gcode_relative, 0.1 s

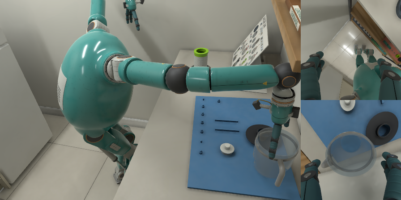R 409 -752 155, 6 -10 -99, 84 54 -1, 126, tips 0 -83 141, 12 81 142, -12 81 142. L 287 236 278, 0 0 -100, 0 -100 0, 126, tips 0 75 145, 12 -74 147, -12 -74 147. Base. Camera -142 -1112 767, 27 75 -60, 91 -40 -9

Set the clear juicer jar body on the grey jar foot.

T1 G91 G1 X0.1 Y0.4 Z-4.7
